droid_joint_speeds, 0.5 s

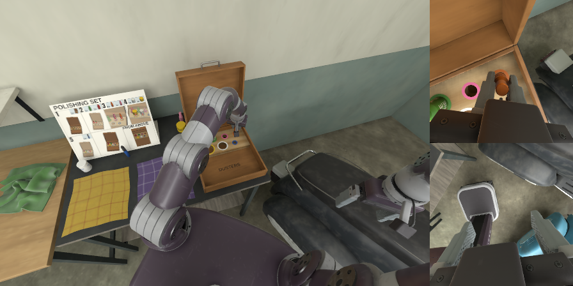R joints 27 -12 16 124 0 52 -27, 283 -302 303, 0 0 -100, 0 -100 0, 94. L joints -6 61 1 75 -12 22 21, 645 139 89, 37 3 -93, 8 -100 0, 23. Torso joints 731. Base. Head 21 54. Camera 11 26 798, 55 21 -81, 36 -93 0

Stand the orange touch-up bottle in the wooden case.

[0.00, 0.00, 0.00, 0.00, 0.00, 0.00, 0.00, 0.00, 0.00, 0.07, 0.03, -0.03, -0.04, -0.06, 0.05, 0.82, 0.000, 0.000, 0.000, 0.000, 0.00, 0.00]
